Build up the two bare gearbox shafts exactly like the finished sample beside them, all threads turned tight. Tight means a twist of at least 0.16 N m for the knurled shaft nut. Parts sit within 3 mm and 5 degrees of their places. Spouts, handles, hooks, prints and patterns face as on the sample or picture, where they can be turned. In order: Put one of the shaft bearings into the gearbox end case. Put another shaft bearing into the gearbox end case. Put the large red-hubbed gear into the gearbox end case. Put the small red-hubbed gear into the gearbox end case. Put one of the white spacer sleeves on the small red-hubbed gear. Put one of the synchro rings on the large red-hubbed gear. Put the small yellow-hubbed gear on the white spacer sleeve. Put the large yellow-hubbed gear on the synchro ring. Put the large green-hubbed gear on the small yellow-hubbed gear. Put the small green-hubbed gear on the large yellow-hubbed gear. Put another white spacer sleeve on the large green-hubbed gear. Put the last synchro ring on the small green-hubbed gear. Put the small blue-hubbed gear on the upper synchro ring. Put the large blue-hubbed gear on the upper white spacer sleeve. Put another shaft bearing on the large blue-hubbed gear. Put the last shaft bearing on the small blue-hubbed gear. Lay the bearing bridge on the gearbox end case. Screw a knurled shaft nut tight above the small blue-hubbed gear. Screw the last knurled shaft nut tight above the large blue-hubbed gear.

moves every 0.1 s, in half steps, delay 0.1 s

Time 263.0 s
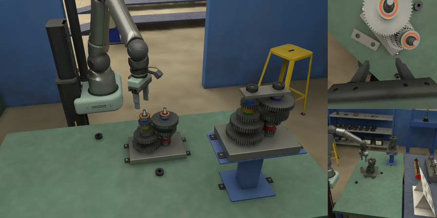C533 R478655496500600499467499406063e436551563

R519542548502464500500
R520542539500466500500
R521542533500466500500
R522544523500464500500
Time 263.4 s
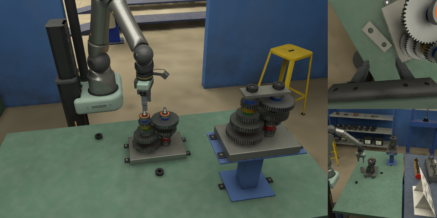C533 R482664505500600500490500400063e439551563

R525544516500464500500
R526542508500466500500
R527542502500466500500
R526546496500464500500
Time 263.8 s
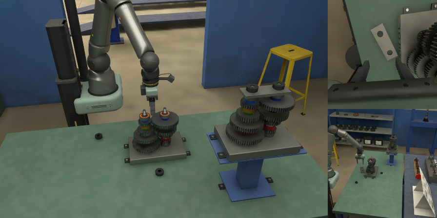C533 R488673508500600500518500402063e446554559

R525552494500464500500
R525564494500468500500
R523576494500470500500
R516572496500480498500
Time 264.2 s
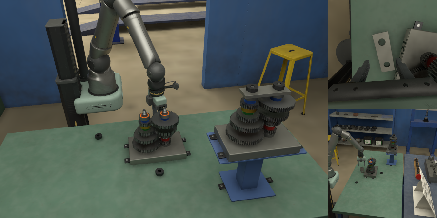C533 R494689506499600500546500411063e455561550

R508558499500492498500
R502538500
R500522500
R498508500500500500500
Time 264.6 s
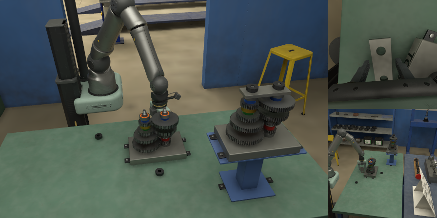C533 R495698506500600500549500413063e460565545

R500502500
hold
hold
R500500500500500500460
R500500500500500500460
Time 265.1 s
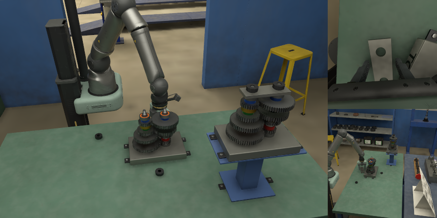C533 R495698506500600500549500413063e460566545

R500500500500500500460
R500500500500500500490
R500496500500500500490
R500482502500500500490
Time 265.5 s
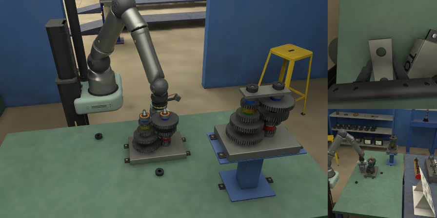C533 R495698506500600500549500413047e460566545

R499462504500502500500
R498440510500504500500
R495422519500508500500
R492414529500512500500
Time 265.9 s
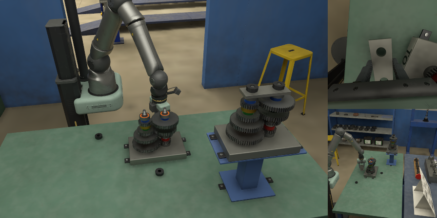C533 R494686509500600500546500411047e453559552

R491410534500516500500
R494406525500518500500
R496404511500520502500
R500408486500520502500
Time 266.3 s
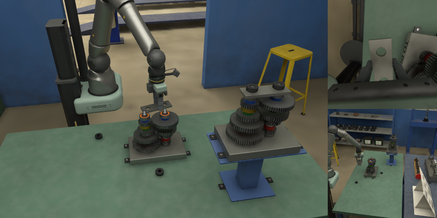C533 R493663514500600500531500405047e441552564

R502414461500520500500
R505424441500518500500
R505434428500514500500
R503452417500512500500
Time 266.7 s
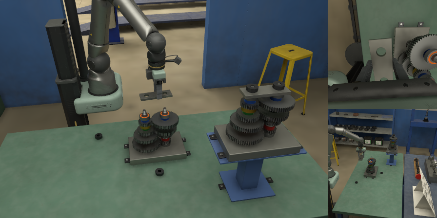C533 R493648502500600500520500402047e439551563

R502466409500508500500
R502480407500506500500
R498490409
R499498427500502500500
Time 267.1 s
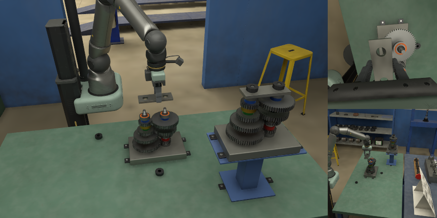C533 R493643482500600500516500401047e446556553

R498502446
R499502466
R499502480
R501500492
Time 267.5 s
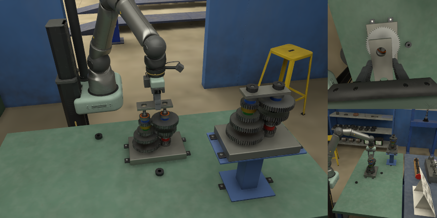C533 R493643473500600500515500401047e449559548

hold
hold
hold
R498514500
R498526502500502500500
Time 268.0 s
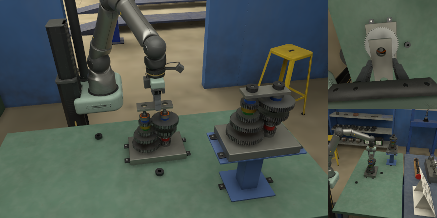C533 R493643473500600500515500401047e449559547

R500532500
R500530500
R500524500
R498516502
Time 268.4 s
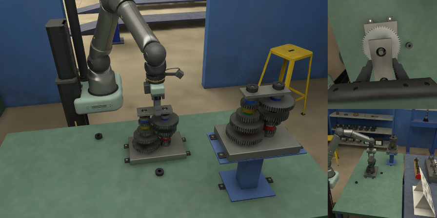C533 R493651473500600500514500401047e451560546

R500508500
hold
R500500500
hold
R500502500500500500515
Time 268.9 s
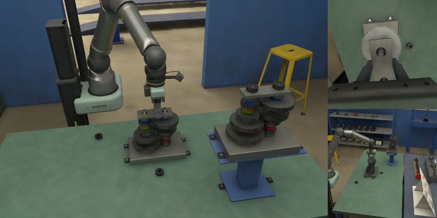C533 R493652473500600500514500401047e451560546

hold
hold
hold
R500496500
R500478498500498500500
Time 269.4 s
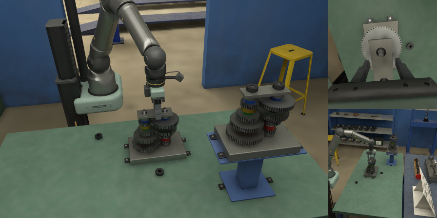C533 R493652473500600500514500401062e451560546

R499460492500494500500
R500452476500478500500
R503456453500460500500
R505488428500440500500
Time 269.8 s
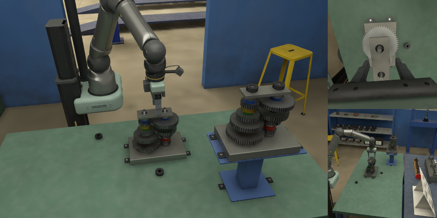C533 R493643469500600500526500403062e450561543

R505522412500426500500
R505554412500426500500
R502572421500432498500
R502588437500444498500
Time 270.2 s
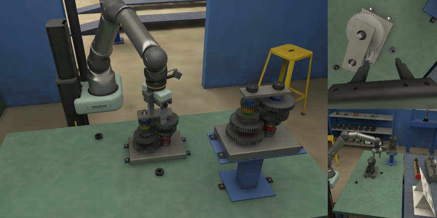C533 R494650451500600500572501430062e453573527

R502598449498456500500
R503602465498468500500
R502606473498478498500
R502608484500486498500
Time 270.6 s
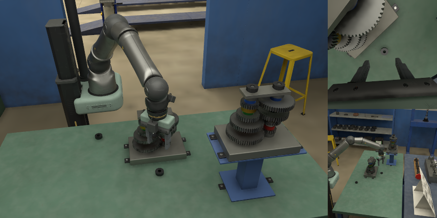C533 R494672441500600500589500455062e455585515

R500604490500492500500
R499588494498496500500
R502568498
R502544500
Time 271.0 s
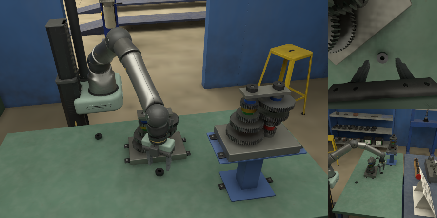C533 R494693439500600500592500461062e458594510

R500526500
R498510502
R500504500
hold
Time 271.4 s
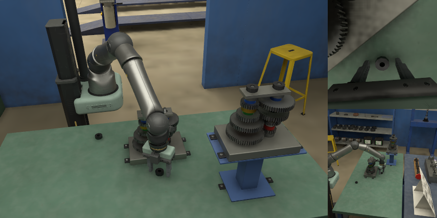C533 R494698439500600500592500461062e458595509

hold
R500500502500500500460
R500500500500500500460
R500500500500500500460
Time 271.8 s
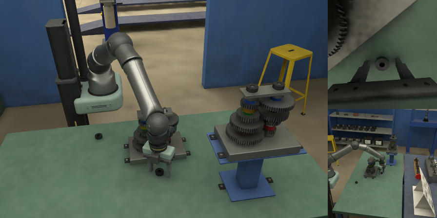C533 R494698439500600500592500461033e458595509

R500500500500500500467
R500496500
R500480500
R500460500
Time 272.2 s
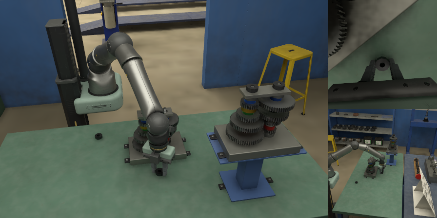C533 R494695439500600499592500461033e458594509

R498436502500498500500
R499416504500496500500
R497402509500492500500
R496398511502488500500
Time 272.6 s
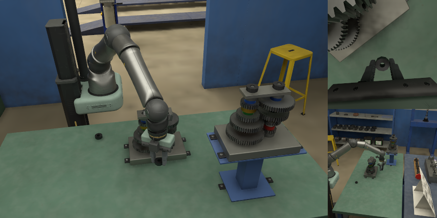C533 R494679440500600499593499464033e455586514

R493398517502482500500
R489402522500476500500e483454535
R488412528500470502500
R487430532500466502500
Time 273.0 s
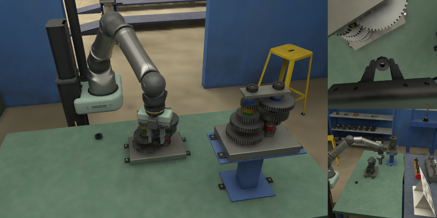C533 R492657444500600500598500481033e450576522

R485448533500464500500
R485460535500464500500
R484466539502466500500
R481468545502466500500
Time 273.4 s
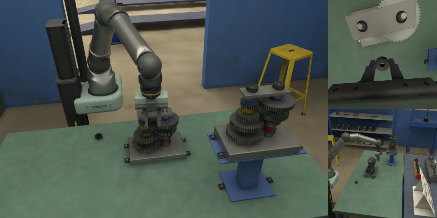C533 R489648452500600500600500509033e445567529

R474474557500466500500
R472480567500468500500
R473488563500478500500
R478496552500490502500
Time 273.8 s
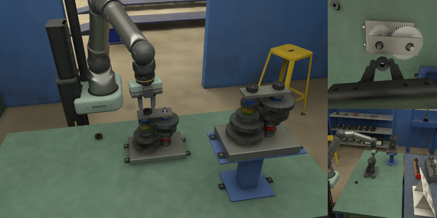C533 R483643466500600499595500531033e438559540

R487500534502496502500
R493502521502498500500
hold
R498500502
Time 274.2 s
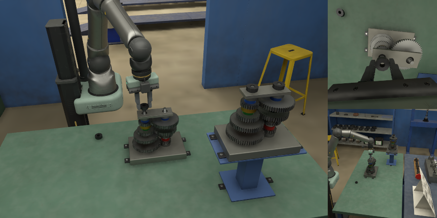C533 R481644471500600500594500533033e436556544

hold
hold
R500506500500496500500
R502514498498494500500
R502518498498496500500
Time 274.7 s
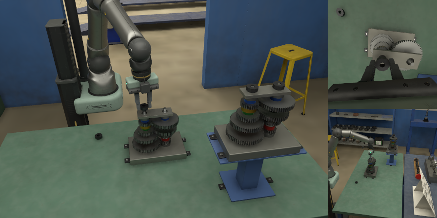C533 R481645471500600500594500535033e436557544

R500516500500500500500
R500514500500512500500
R500504500500528500500
R502500500500548500500
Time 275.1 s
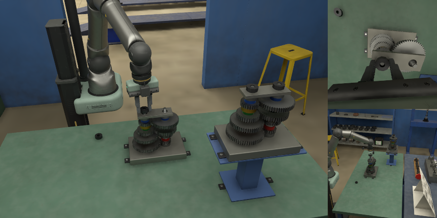C533 R481647471500600500597500526033e436557543

R500500500500566500500
R500500500500586500500
R500500500500602500500
R500500500500606500500
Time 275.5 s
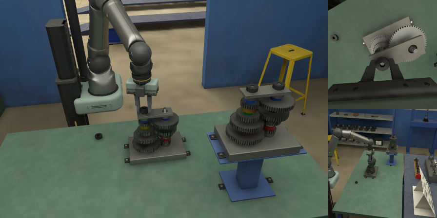C533 R481647471500600500593500463033e439557545

R500500500500606500500
R500500500500608500500
R500500500500608500500
R500500500500608500500
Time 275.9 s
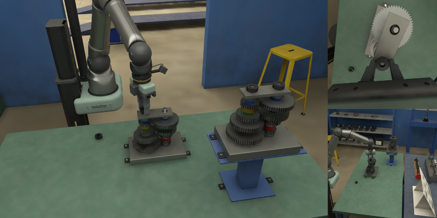C533 R481648471500600500527500404033e442557546

R500500500500606500500
R500500500500608500500
R500500500500608500500
R500500500500606500500
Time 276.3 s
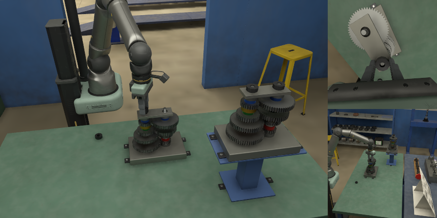C533 R481648471500600500456500410033e445557548

R500500500500606500500
R500500500500608500500
R500500500500608500500
R500500500498608500500
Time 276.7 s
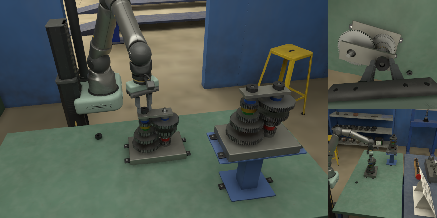C533 R481648471500600500404500471033e449558550

R500500500498608500500
R500500500500608500500
R500500500500608500500
R500500500500606500500
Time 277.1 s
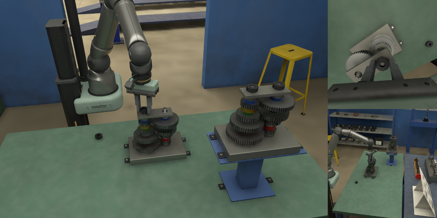C533 R481648471500600500414500551033e453559552

R500500500500606500500
R500500500500608500500
R502500500500608500500
R502500500500608500500
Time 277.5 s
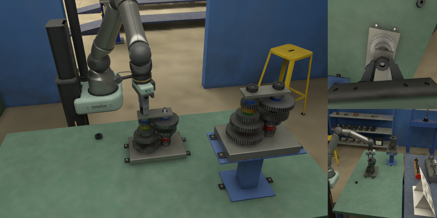C533 R481648471500600500490500599033e459561554

R500500500500606500500
R500500500500608500500
R500500500500608500500
R500500500500606500500
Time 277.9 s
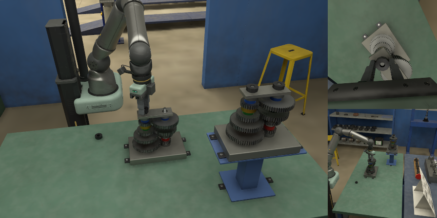C533 R481648471500600500558500581033e465564557

R500500500500604500500
R500500500500592500500
R500500500500572500500e534522509
R500500500500542500500
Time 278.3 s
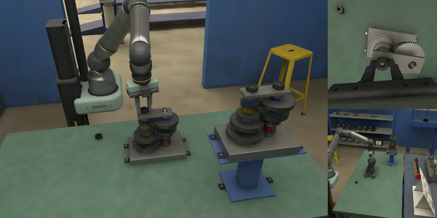C533 R481648471500600500597500522033e473569559

hold
hold
R500500500500486500510
R500500500500470500500
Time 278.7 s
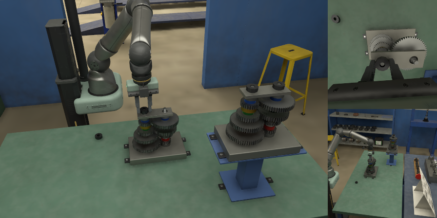C533 R481648471500600500597500524042e474569559

R500500500500452500500
R500500500500434500500
R500500500500414500500
R500500500500398500500
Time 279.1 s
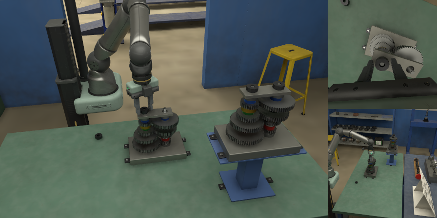C533 R481648471500600500574500567043e468566558

R500498500500392500500
R500498500500392500500
R500500500500394500500
R500500500500394500500
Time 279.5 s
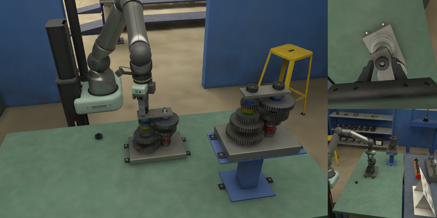C533 R481648471500600500501500600043e461562555

R498500500500392500500
R498500500500392500500
R500500500500392500500
R502500500500392500500
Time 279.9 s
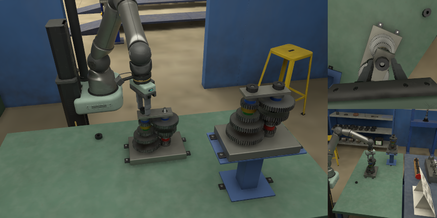C533 R481648471500600500420500560043e455559553

R500500500500394500500
R500500500500392500500
R500500500500392500500
R500500500500392500500
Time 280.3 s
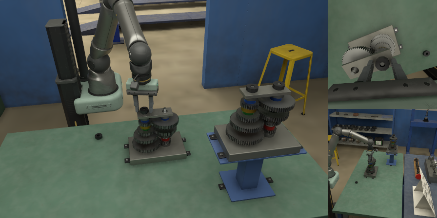C533 R481648471500600500400500492043e450558551

R500500500500392502500
R500500500500394502500
R500500500500394500500
R500500500500392500500
